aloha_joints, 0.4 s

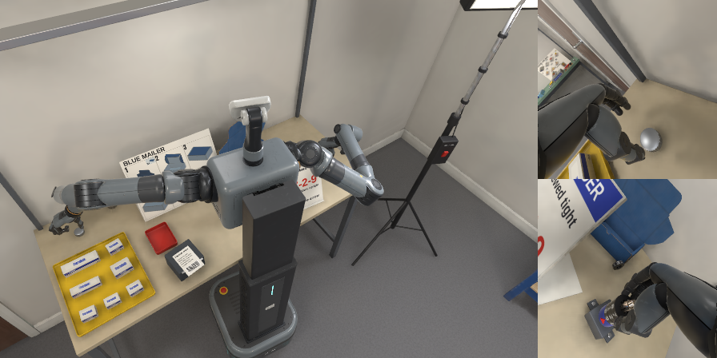R joints -47 45 38 121 90 -69 -55, 279 -499 979, 0 -1 -100, 80 60 0, 35, tips 16 17 124, 26 69 125, 6 68 125, -14 43 56. L joints 52 97 -98 76 -114 39 -84, 401 684 924, 0 0 -100, -20 -98 0, 71, tips 17 -3 124, 28 -90 125, 6 -90 125, -13 -40 66. Torso joints 784. Base. Camera -695 363 2290, 56 -32 -76, -44 -89 5
[0.909, 1.700, -1.715, 1.320, -1.987, 0.680, -1.472, 0.74, 0.017, -0.003, 0.124, 0.028, -0.090, 0.125, 0.006, -0.090, 0.125, -0.013, -0.040, 0.066, -0.824, 0.784, 0.661, 2.113, 1.571, -1.208, -0.952, 0.36, 0.016, 0.017, 0.124, 0.026, 0.069, 0.125, 0.006, 0.068, 0.125, -0.014, 0.043, 0.056, 0.784, 0.000, 0.000, 0.000]

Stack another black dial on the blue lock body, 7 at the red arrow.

[0.909, 1.701, -1.715, 1.321, -1.987, 0.680, -1.472, 0.74, 0.017, -0.003, 0.123, 0.027, -0.090, 0.124, 0.006, -0.091, 0.125, -0.013, -0.040, 0.067, -0.824, 0.783, 0.658, 2.113, 1.569, -1.207, -0.952, 0.42, 0.016, 0.014, 0.124, 0.026, 0.073, 0.125, 0.006, 0.071, 0.125, -0.013, 0.043, 0.056, 0.784, 0.000, 0.000, 0.000]
